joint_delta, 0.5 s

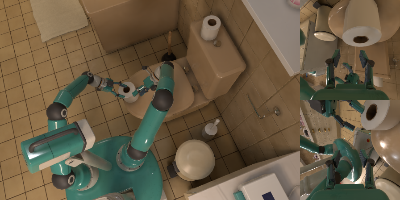R joints 37 19 102 22 87 -52, 359 -306 671, -11 80 -59, 12 -58 -80, 56. L joints -30 62 75 41 59 68, 435 -232 603, -38 -68 -63, 87 -49 1, 56. Torso joints 193. Camera -170 -244 2010, 33 -8 -94, -36 -93 -5

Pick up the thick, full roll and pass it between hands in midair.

L486495571500388512500
